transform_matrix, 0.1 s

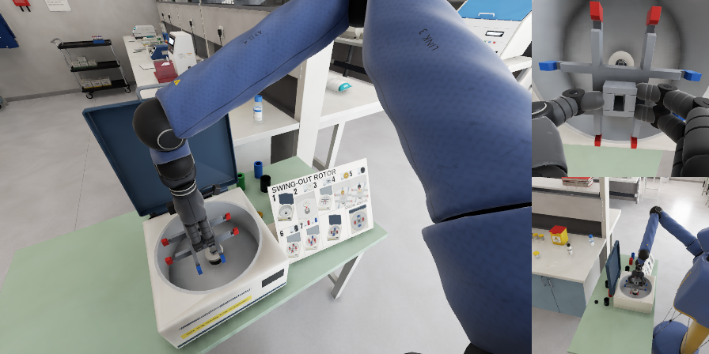R 535 101 213, 2 0 -100, -95 -31 -2, 34, tips 0 -30 159, 15 26 160, -15 26 160. Base. Head -11 40. Camera 140 -19 738, 75 -15 -65, -19 -98 0
matrix: 0.313 -0.950 0.021 0.535 -0.950 -0.313 0.000 0.101 0.007 -0.020 -1.000 0.213; gripper: 0.034; thumb: 0.000 -0.030 0.159; index: 0.015 0.026 0.160; middle: -0.015 0.026 0.160
base: 0.000 0.000 0.000
head: -0.192 0.698

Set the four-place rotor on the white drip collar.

matrix: 0.313 -0.950 0.021 0.541 -0.950 -0.313 -0.002 0.083 0.009 -0.019 -1.000 0.206; gripper: 0.019; thumb: 0.000 -0.015 0.151; index: 0.015 0.014 0.155; middle: -0.015 0.014 0.155
head: -0.190 0.698
